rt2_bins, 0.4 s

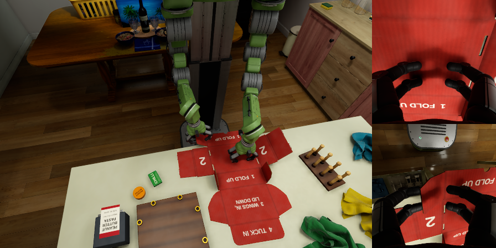R 390 -135 34, 0 22 -98, -1 98 22, 43, tips 18 -29 130, 18 30 131, -18 30 130, -18 -29 131. L 515 59 0, 1 -1 -100, -2 100 -1, 44, tips 18 30 130, 18 -30 130, -18 -30 131, -18 30 130. Base. Camera 968 -260 929, -61 5 -79, 12 99 -3

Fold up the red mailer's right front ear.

0 128 147 150 145 129 128 170 129 129 129 128 128 128 128 128 128 128 128 128 128 128 128 128 128 128 169 128 128 128 128 128 128 128 128 128 128 128 128 128 128 128
